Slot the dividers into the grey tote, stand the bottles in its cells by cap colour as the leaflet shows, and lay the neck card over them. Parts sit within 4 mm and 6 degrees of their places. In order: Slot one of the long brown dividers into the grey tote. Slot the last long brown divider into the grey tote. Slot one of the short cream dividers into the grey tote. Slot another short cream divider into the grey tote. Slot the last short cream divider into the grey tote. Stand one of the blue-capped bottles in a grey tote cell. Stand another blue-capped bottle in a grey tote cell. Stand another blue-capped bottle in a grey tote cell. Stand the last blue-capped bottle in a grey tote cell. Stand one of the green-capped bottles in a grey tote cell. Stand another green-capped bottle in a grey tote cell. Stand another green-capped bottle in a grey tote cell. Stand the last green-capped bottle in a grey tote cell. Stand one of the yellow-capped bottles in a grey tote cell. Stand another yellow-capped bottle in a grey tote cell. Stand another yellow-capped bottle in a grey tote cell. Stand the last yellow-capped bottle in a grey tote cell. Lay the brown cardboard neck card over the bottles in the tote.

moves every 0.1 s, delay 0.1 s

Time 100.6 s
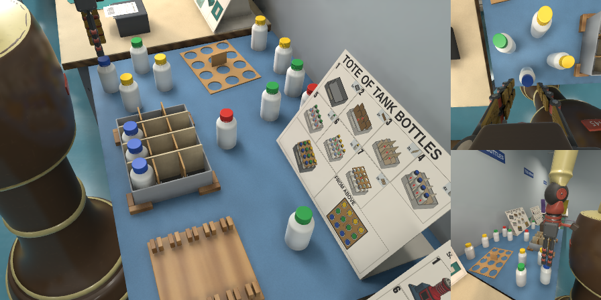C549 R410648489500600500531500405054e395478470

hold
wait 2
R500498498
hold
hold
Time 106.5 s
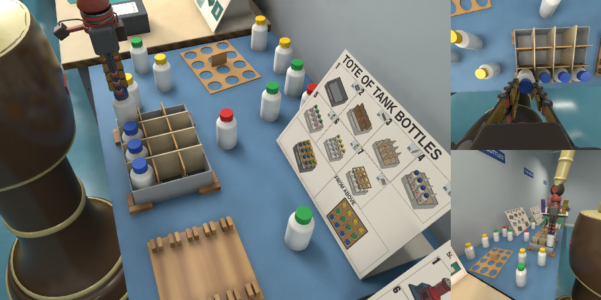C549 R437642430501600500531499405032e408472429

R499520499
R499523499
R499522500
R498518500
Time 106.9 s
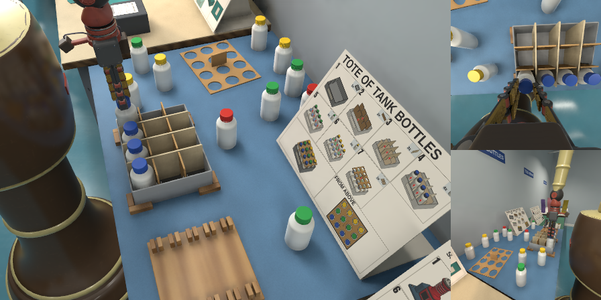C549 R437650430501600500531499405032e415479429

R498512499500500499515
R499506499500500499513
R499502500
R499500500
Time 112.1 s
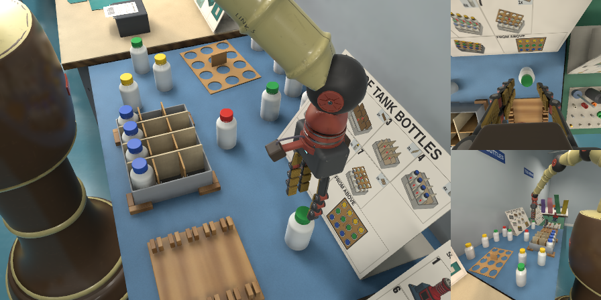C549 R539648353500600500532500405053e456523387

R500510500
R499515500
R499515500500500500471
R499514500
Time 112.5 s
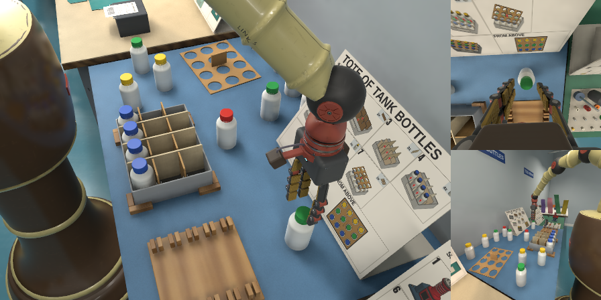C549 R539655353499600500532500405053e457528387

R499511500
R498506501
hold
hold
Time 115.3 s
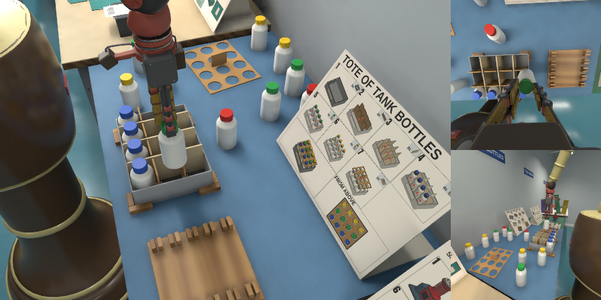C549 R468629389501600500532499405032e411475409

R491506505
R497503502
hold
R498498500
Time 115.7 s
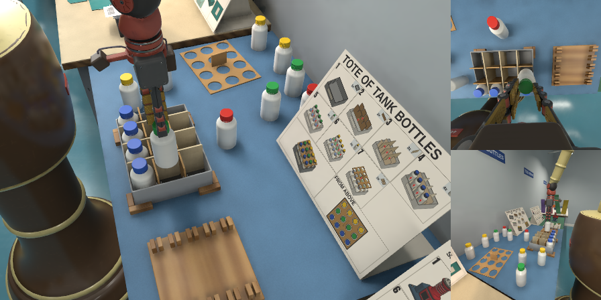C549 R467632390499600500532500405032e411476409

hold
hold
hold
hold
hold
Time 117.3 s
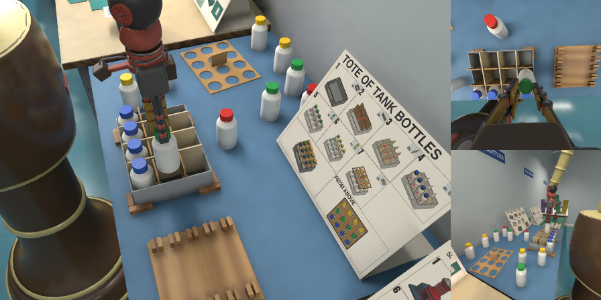C549 R467636390501600501532501405032e414478408

R498509501
R498509501
R499509501
R499510500
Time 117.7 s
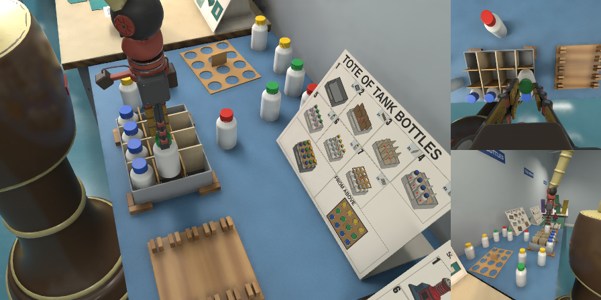C549 R467641390501600501532501405032e416481407

R498514500
R498519501
R499523501
R499523501
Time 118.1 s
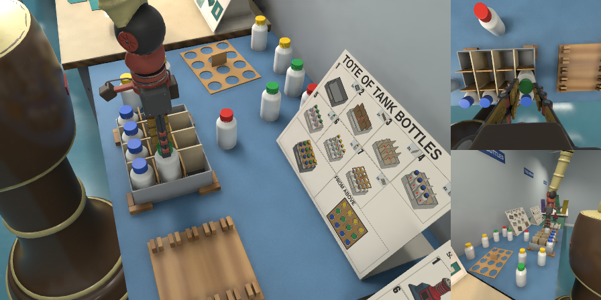C549 R467649390501600501532501405032e420486406

R498518501500500499500
R498512500500500499515
R498506500500500499513
R498503501
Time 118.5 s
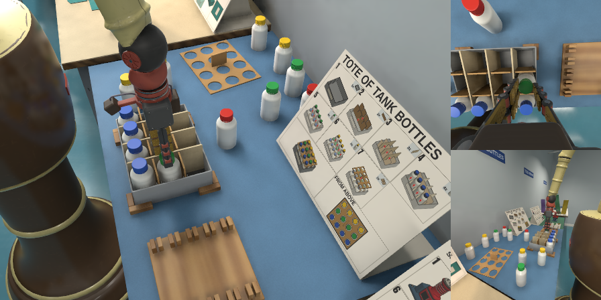C549 R467657390501600501531501405034e425493404

R499500501
hold
hold
hold
hold
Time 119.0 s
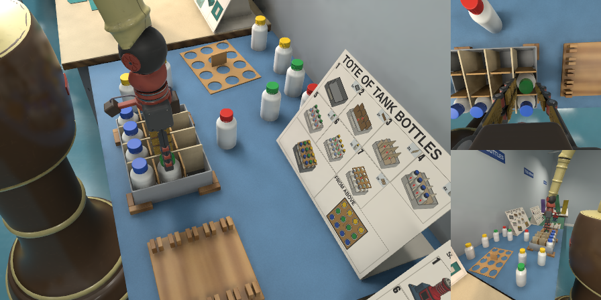C549 R467657390501600501532501405045e425493404

hold
R499487501
R501477503500500500504
R512474513
R523478526500500501503
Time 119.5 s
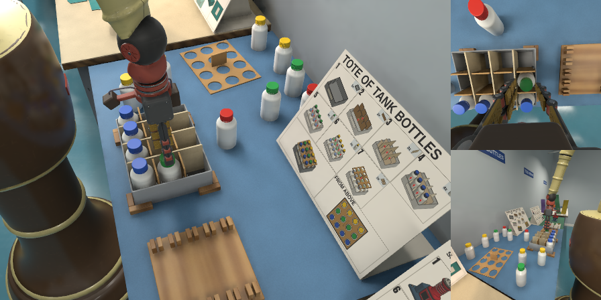C549 R467651391501600501531501405045e423490405

R533484535
R536492538
R536496538500500500500
R536497538500500499503
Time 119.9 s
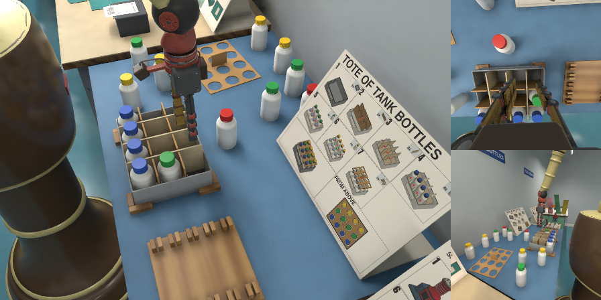C549 R484646407500600500531500405048e429489416

R535498539
R535500539501500500504
R536500538
R536500538
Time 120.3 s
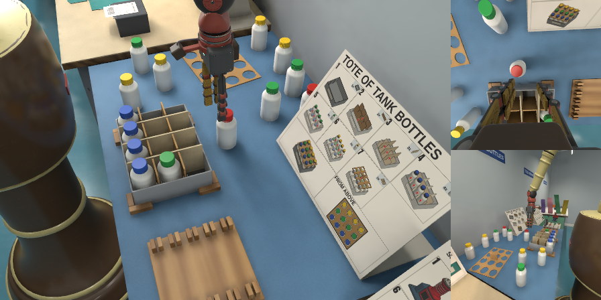C549 R500647423500600500532500405052e437494425

R536500539
R536500539
R536500538500500499500
R535500537500500499505
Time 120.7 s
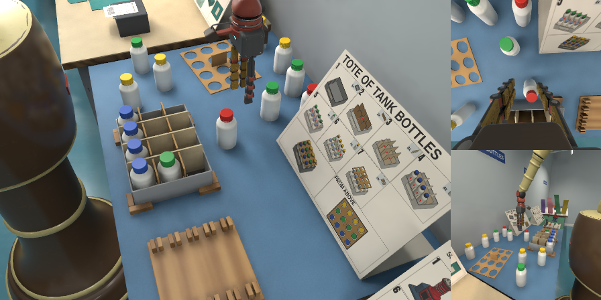C549 R517647439499600500531500405052e445501434

R534500536
R531500533
R524499526
R515498517501500499505
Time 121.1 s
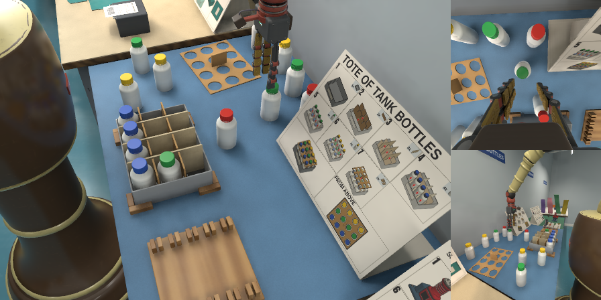C549 R529648452499600500531500405053e451508440

R507498508
R502498502500500499497
hold
hold
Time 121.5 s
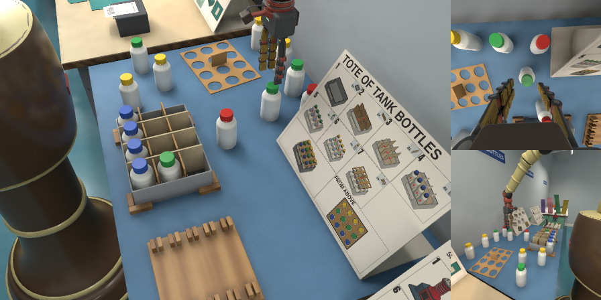C549 R533648455500600500531500405055e453511442

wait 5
R499498499
hold
R499498499
hold
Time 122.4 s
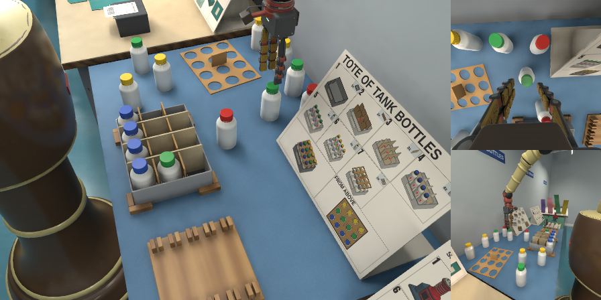C549 R533648455500600500531500405054e453511442

hold
R499505499
R500511498501500500500
R500516498
R501515498500500500470
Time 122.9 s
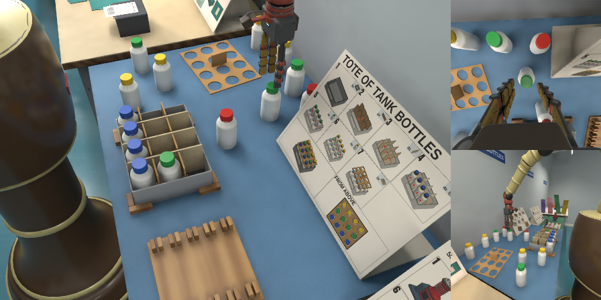C549 R533652454500600500531500405054e454513442

R499514499500500500500
R499511499
R499505499
hold
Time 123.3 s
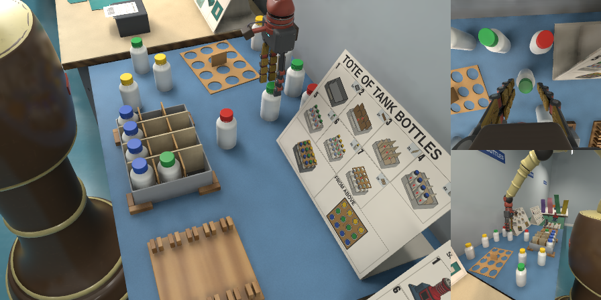C549 R533658454499600500531501405054e456518442

R499498500
hold
hold
hold
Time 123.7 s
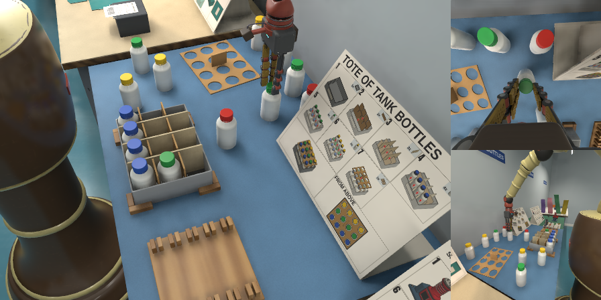C549 R533658454500600500531500405033e456518442

hold
R499487500
R499475500
R497460498
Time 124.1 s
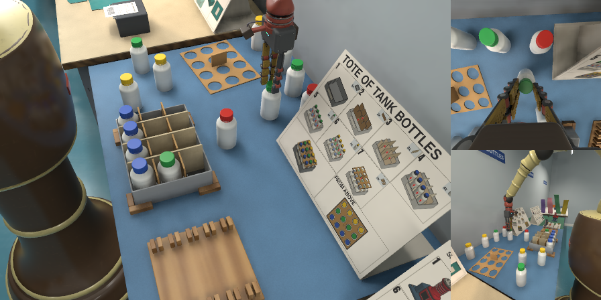C549 R533655454500600500531500405033e455517442

R492452495
R487448491
R480451486
R472459480
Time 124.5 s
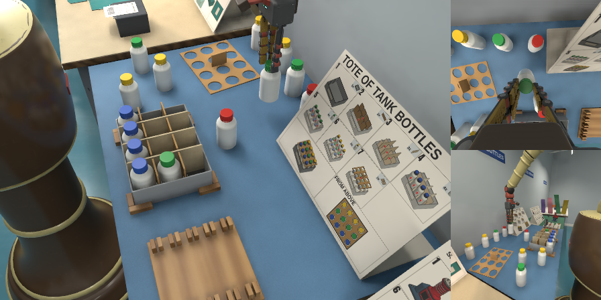C549 R528634451501600501531500405033e446498439

R465466475
R459477471
R457485469
R455492468
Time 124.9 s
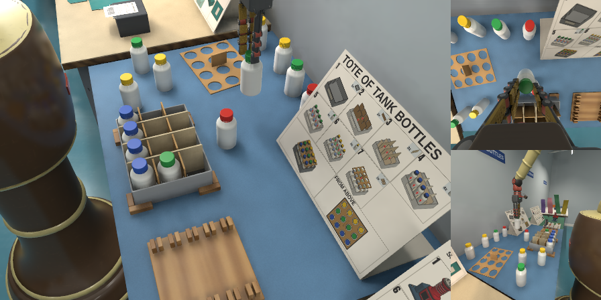C549 R512624440501600501531501405033e433484433

R455496468
R454499468
R455500468
R455500468
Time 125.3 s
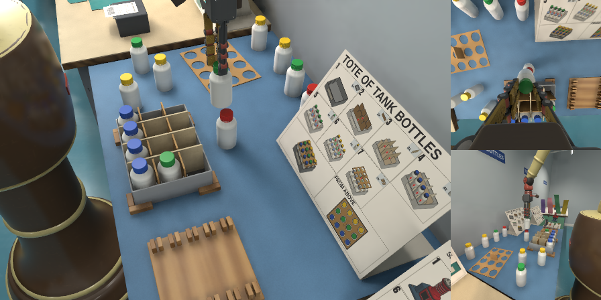C549 R493623426501600501531501405033e421476426

R454501468
R455503468
R455505469
R458508471
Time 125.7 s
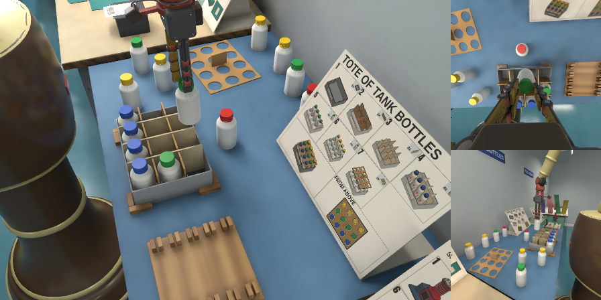C549 R474625413501600501531501405033e411472420

R461511474
R473514481
R484513490
R493508496
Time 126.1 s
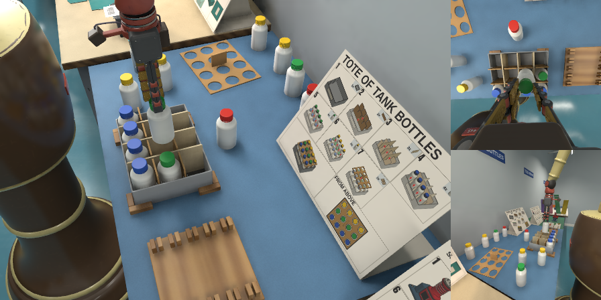C549 R462630405500600501531501405033e408472417

R498502499
R498499500
hold
hold
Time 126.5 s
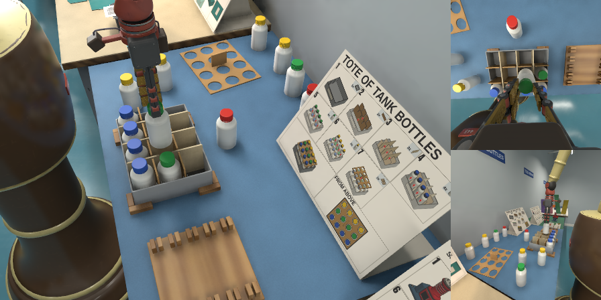C549 R461631405500600500531501405033e409473416

R499499500
hold
hold
hold
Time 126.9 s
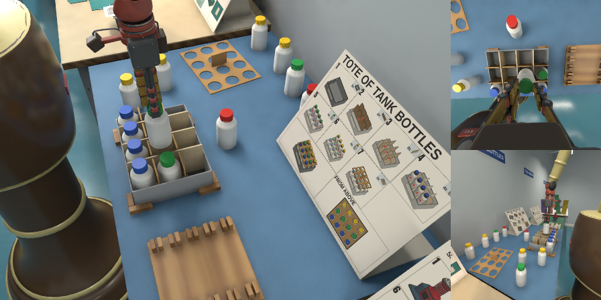C549 R461632405500600501531501405033e409473416

hold
R499498501
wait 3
R498503501
R498507502500500499500
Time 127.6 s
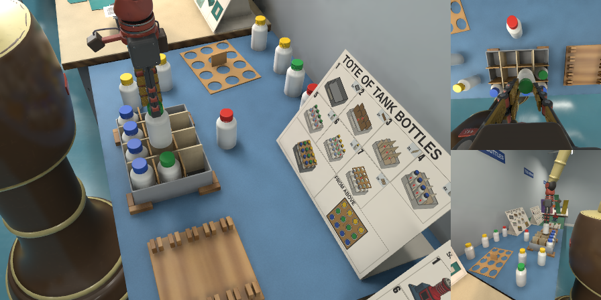C549 R462632405500600501531501405033e409473416

R498510502
R499509501500500498500
R499509500
R499509500
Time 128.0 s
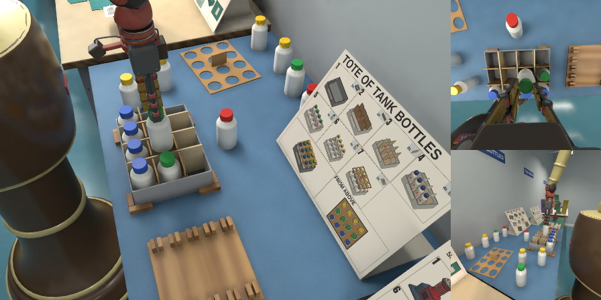C549 R461637406502600501531500405033e412476416

R499510500
R499509500
R498509500
R498510500
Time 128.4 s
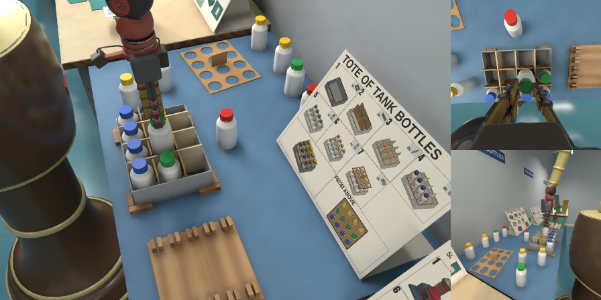C549 R461642405501600501531500405033e415479415

R499515500
R499519501
R498523501
R499523500
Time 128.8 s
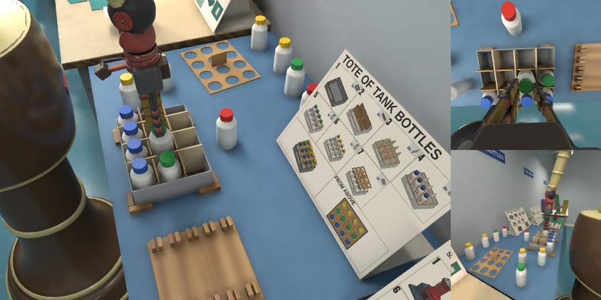C549 R461650406501600501531500405033e421485414

R499518500
R498512501499500500515
R498506501499500500513
R499503501
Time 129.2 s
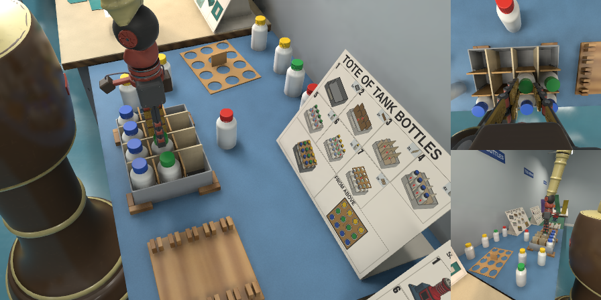C549 R461657406501600500531500405033e424489413

R499500500
hold
hold
hold
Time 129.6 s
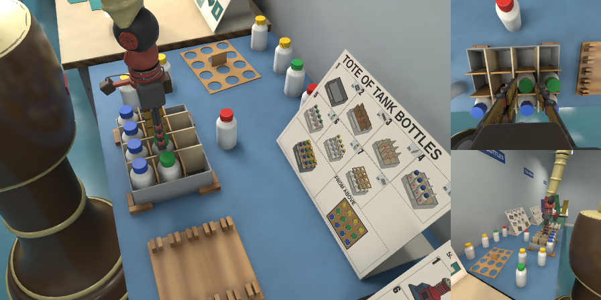C549 R461657405501600500531499405046e425490413

hold
hold
R499487501
R502477503
R515473513
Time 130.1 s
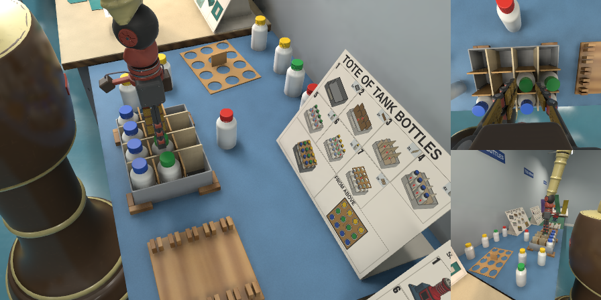C549 R462653406502600500531499405046e422487414

R526478525500500500505
R537484533
R540492536501500501503
R541496536
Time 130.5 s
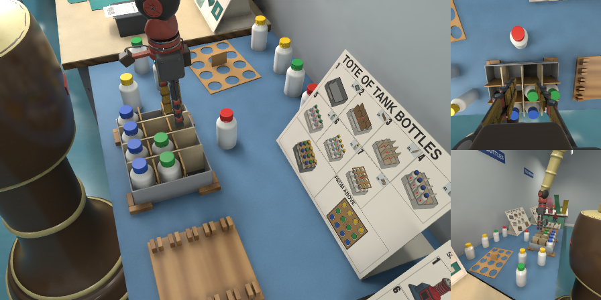C549 R476646418501600499531499405050e426486422

R540498535
R539498535
R540499536
R540499536
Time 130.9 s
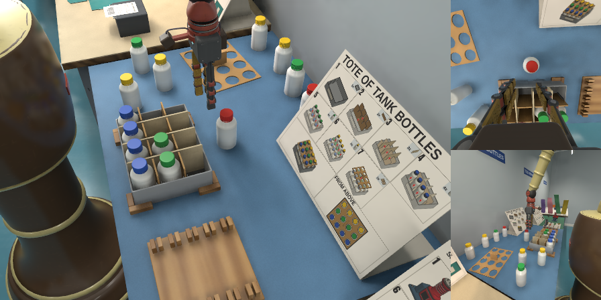C549 R492646431500600500531500405049e432489428

R540500536500500499504
R541500536
R541500535501500499505
R540499535
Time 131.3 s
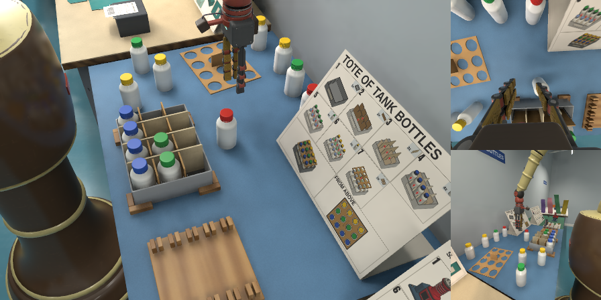C549 R513647448500600499531499405050e443499438

R540499535
R540500535
R540500535
R540500535
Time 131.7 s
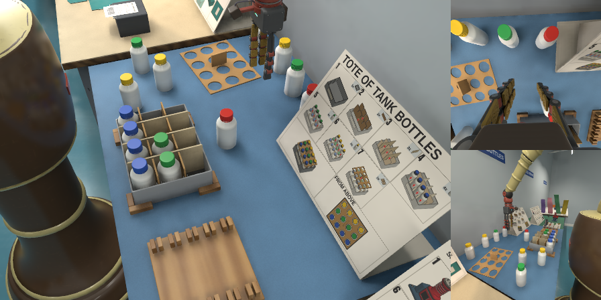C549 R531648463500600500531500405054e452510446

R540499535
R538499533
R535499531501500500500
R526499523
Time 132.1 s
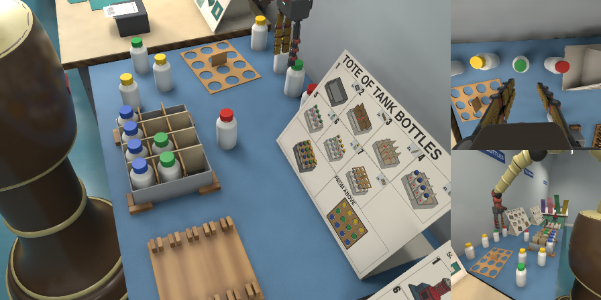C549 R546648475500600500531500405054e458521452

R517499515
R508498506
R502498501
R499498499500500499500
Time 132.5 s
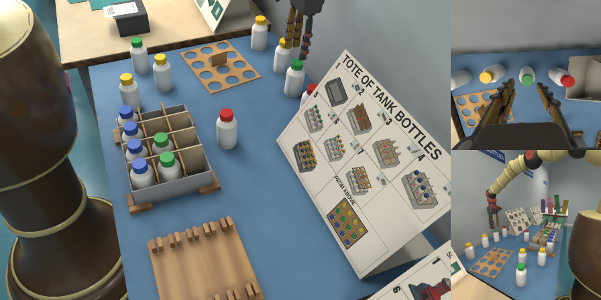C549 R553648481499600500531500405054e462531455

R499498499
hold
hold
hold
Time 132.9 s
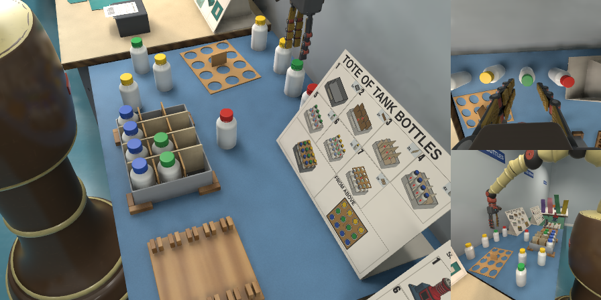C549 R553648481500600500531500405054e462531456

hold
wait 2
Re500516499
R499498498
hold
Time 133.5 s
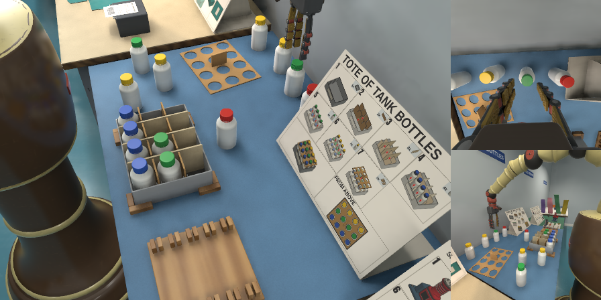C549 R553648481500600500531500405054e462531455

hold
hold
R499505498
R500511497
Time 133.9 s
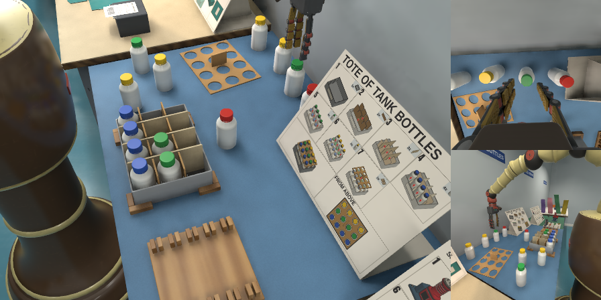C549 R553649481500600500531500405054e462532455

R500516497
R501515498500499499471
R499514498
R498511499
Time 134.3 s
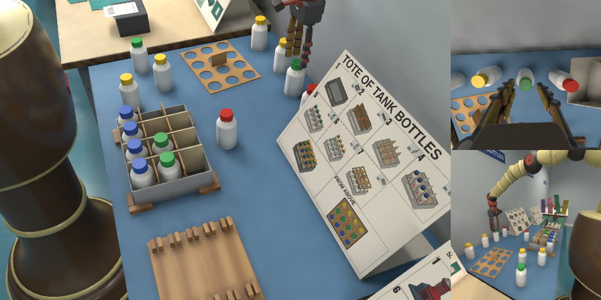C549 R554656480500600500532500405054e463537455

R499506499
hold
R499498499
hold
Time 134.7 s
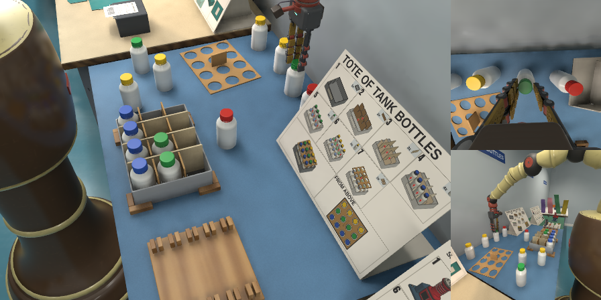C549 R554658480500600500532500405032e463539455

hold
hold
R498487499501500500492
R496476497
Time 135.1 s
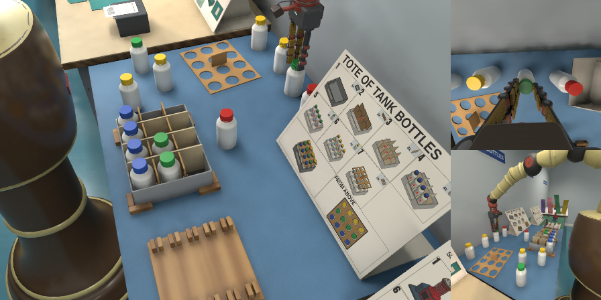C549 R554658480500600500532500405032e463539455

R483470489
R468473479
R459476473
R456480471
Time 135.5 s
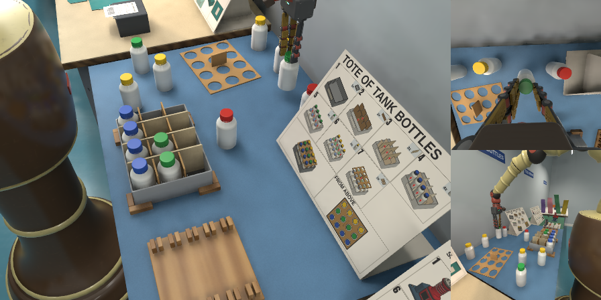C549 R543646473502600501532500405032e456518451

R455485470
R455487470
R455487471
R455487470
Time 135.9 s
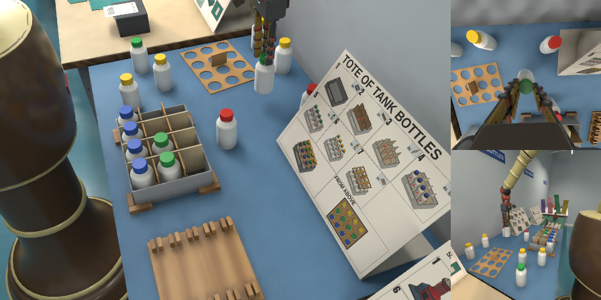C549 R523641461502600501532500405032e445501444

R454487470
R454487470
R454487470
R455488470
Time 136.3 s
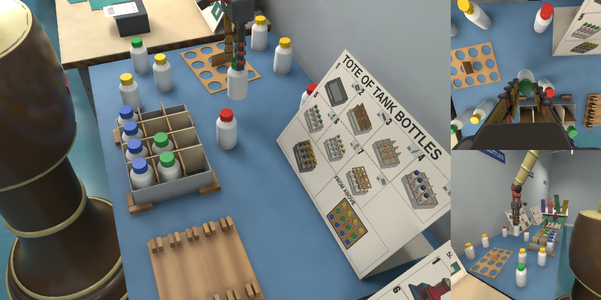C549 R506636451502600501532500405032e436491439

R455488470
R455487471
R454488470
R455488470
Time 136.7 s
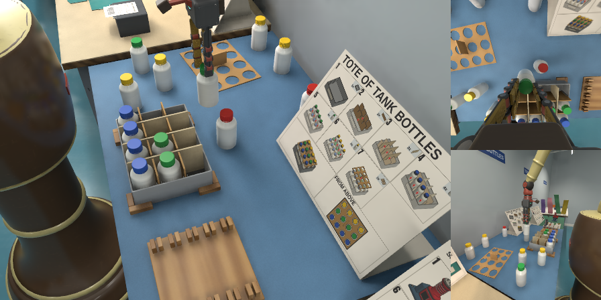C549 R484631437501600501532501405032e420478431

R454490470
R455491470499501501500
R456496471
R460500474
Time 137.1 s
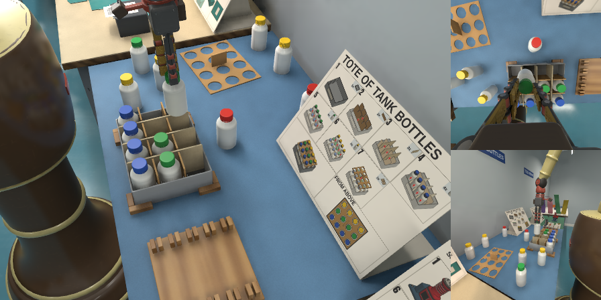C549 R465628425501600501531500405032e408471426

R471506481
R483509489
R494507495
hold
